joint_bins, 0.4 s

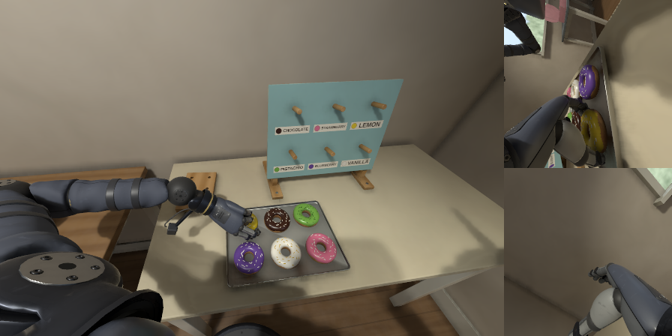R joints 50 67 -4 137 19 -102 138, 473 -429 471, 100 2 -1, 2 -100 -3, 96, tips 15 -12 123, 21 106 124, 4 106 125, -13 107 122, -28 104 102. L joints 34 78 -58 131 94 -32 -89, 393 179 24, 59 -22 -78, 35 94 0, 76, tips 15 0 125, 24 -91 125, 6 -92 125, -10 -40 66, -21 -39 60. Torso joints 593. Head 24 42. Camera 126 34 531, 68 30 -67, 41 -91 0

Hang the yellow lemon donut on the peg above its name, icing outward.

128 128 128 128 128 128 128 255 128 128 128 128 128 128 128 128 128 128 128 128 128 128 128 128 128 128 128 128 128 128 197 128 129 129 128 125 128 128 126 128 128 128 125 128 128 127 128 128 128
